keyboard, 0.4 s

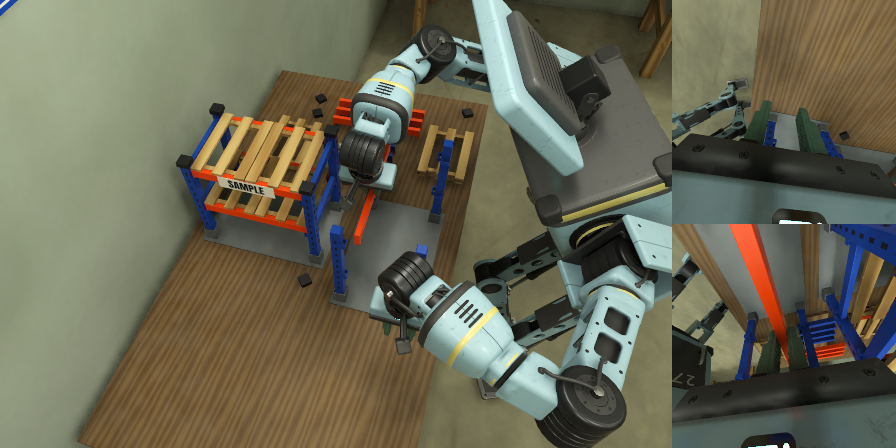R 43 919 737, 12 94 32, -96 2 29, 11. L 82 966 417, 0 100 -1, -95 0 30, 35. Base. Camera 1198, -4 82 57, 100 4 0

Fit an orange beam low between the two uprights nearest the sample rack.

R> a7 f74 w2 x11
